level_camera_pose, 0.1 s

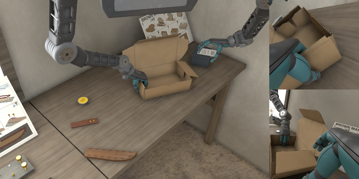R 401 808 1251, -55 81 -21, -81 -47 35, 75, tips 15 2 124, 21 91 125, 4 91 125, -12 92 121. L 40 950 1122, 0 100 1, -95 0 -31, 5, tips 16 -36 124, 20 -56 124, 4 -56 123, -12 -56 122. Base. Camera 966, 1 65 76, 100 -1 0
R600702563445581479419453535075t500500500i500500500m500500500r500500500 L510738530500600501405500469005t500500500i500500500m500500500r500500500 B500500500

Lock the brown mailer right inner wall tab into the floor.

R596706560444580480417445512074 L510739530500600501405500470000t500486495i501508497m500501500r500501500
